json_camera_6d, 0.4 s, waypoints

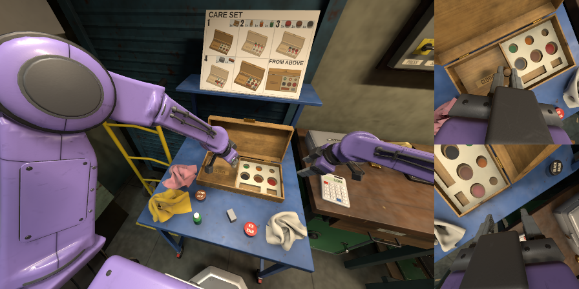R 353 89 582, -17 41 90, 57 -70 43, 60. L 68 67 622, 39 41 83, 64 53 -56, 17. Base. Camera 1411, 0 -72 -69
{"right": {"position": [0.353, 0.089, 0.582], "rotation": [-0.806, -0.580, 0.115, 0.567, -0.704, 0.427], "gripper": 0.060}, "left": {"position": [0.068, 0.067, 0.622], "rotation": [0.664, -0.746, 0.058, 0.641, 0.527, -0.559], "gripper": 0.017}, "base": [0.000, 0.000, 0.000]}

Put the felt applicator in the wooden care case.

{"right": {"position": [0.364, 0.062, 0.623], "rotation": [-0.892, -0.446, -0.071, 0.375, -0.819, 0.434], "gripper": 0.054}, "left": {"position": [0.135, 0.078, 0.613], "rotation": [0.586, -0.802, 0.115, 0.736, 0.468, -0.490], "gripper": 0.012}, "base": [0.000, 0.000, 0.000]}
